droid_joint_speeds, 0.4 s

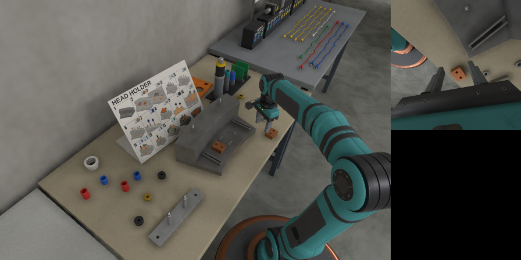R joints 12 -14 122 -1 71 72, 491 -94 92, 0 -1 -100, 99 10 0, 56. Base. Camera -211 488 949, 65 -24 -72, -35 -94 1

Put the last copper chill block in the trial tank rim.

[0.25, 0.11, 0.05, 0.04, -0.14, -0.81, 0.49, 0.000, 0.000, 0.000]
